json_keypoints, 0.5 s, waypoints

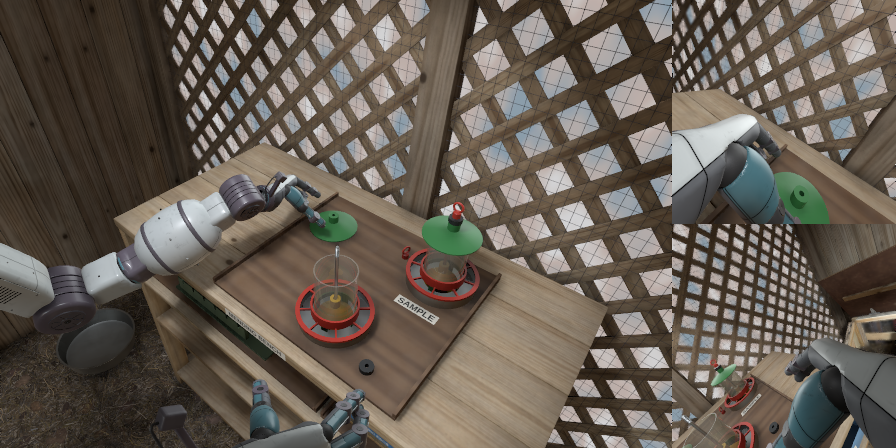R 605 -46 225, 33 82 -47, 93 -38 0, 119, tips 21 -14 152, 30 130 154, 6 130 155. L 744 566 87, 76 -9 -65, -11 -99 1, 73, tips 21 6 154, 22 -122 155, 9 -54 92. Base. Camera 554 -372 823, 19 74 -64, 97 -24 2
{"right": {"points": [564.9, -143.9, 281.5, 540.2, -19.6, 225.1, 669.1, -71.8, 225.1], "thumb": [21.4, -13.6, 151.9], "index": [29.9, 129.6, 153.6], "middle": [5.8, 130.3, 154.5]}, "left": {"points": [653.1, 576.6, 164.2, 738.8, 519.2, 87.1, 749.4, 612.1, 86.4], "thumb": [21.2, 6.0, 153.5], "index": [21.7, -121.8, 154.9], "middle": [8.9, -54.1, 92.4]}, "base": [0.0, 0.0, 0.000]}

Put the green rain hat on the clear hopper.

{"right": {"points": [564.8, -143.8, 280.9, 540.1, -19.5, 224.7, 669.0, -71.6, 224.6], "thumb": [21.3, -13.5, 151.9], "index": [30.0, 129.5, 153.6], "middle": [5.7, 130.2, 154.5]}, "left": {"points": [662.5, 574.0, 155.9, 748.7, 517.4, 78.8, 758.8, 610.3, 78.6], "thumb": [21.1, 5.5, 153.5], "index": [21.8, -121.7, 154.9], "middle": [8.9, -54.0, 91.8]}, "base": [-0.2, 0.1, -0.001]}
